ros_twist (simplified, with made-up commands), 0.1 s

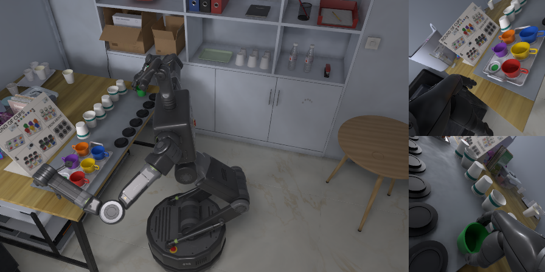R 282 -742 814, 0 0 -100, 94 34 0, 62, tips 15 10 125, 24 86 125, 6 86 125, -10 40 62, -21 40 56. L 569 247 935, 0 0 -100, -65 76 0, 96, tips 15 12 123, 21 -106 124, 4 -106 125, -13 -107 122, -28 -104 102. Base. Camera -85 1235 2094, -3 -75 -66, -100 5 -1

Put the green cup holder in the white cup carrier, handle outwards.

right_twist: {linear: {x: 0.059, y: 0.139, z: 0.072}, angular: {x: 0.02, y: 0.01, z: 0.01}}
right_gripper: {position: 0.047}
right_thumb: {thumb_x: -0.008, thumb_y: -0.060, thumb_z: 0.010}
right_index: {index_x: 0.009, index_y: 0.024, index_z: 0.000}
right_middle: {middle_x: 0.000, middle_y: 0.034, middle_z: 0.010}
right_ring: {ring_x: 0.001, ring_y: -0.001, ring_z: -0.016}
right_little: {little_x: -0.005, little_y: 0.004, little_z: -0.016}
left_twist: {linear: {x: 0.000, y: 0.000, z: 0.000}, angular: {x: 0.00, y: 0.00, z: 0.00}}
left_gripper: {position: 0.096}
left_thumb: {thumb_x: 0.000, thumb_y: 0.000, thumb_z: 0.000}
left_index: {index_x: 0.000, index_y: 0.000, index_z: 0.000}
left_middle: {middle_x: 0.000, middle_y: 0.000, middle_z: 0.000}
left_ring: {ring_x: 0.000, ring_y: 0.000, ring_z: 0.000}
left_little: {little_x: 0.000, little_y: 0.000, little_z: 0.000}
cmd_vel: {linear: {x: 0.000, y: 0.000}, angular: {z: 0.00}}
